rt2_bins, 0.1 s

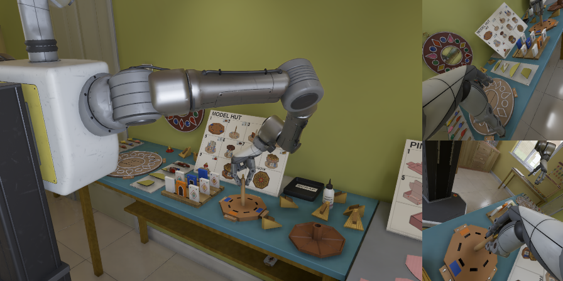R 563 -266 114, -1 -1 -100, -30 95 -1, 7, tips 16 36 134, 26 60 135, 6 58 135, -12 46 60. L 497 402 222, 0 0 -100, -82 58 -1, 104, tips 9 10 133, 25 -112 135, 6 -113 135, -11 -113 131. Base. Camera -396 -704 650, 81 48 -33, 50 -86 -3

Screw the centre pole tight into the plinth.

0 128 128 128 128 129 86 255 128 128 128 128 128 128 128 128 128 128 128 128 128 128 128 128 128 128 0 128 128 128 128 128 128 128 128 128 128 128 128 128 128 128
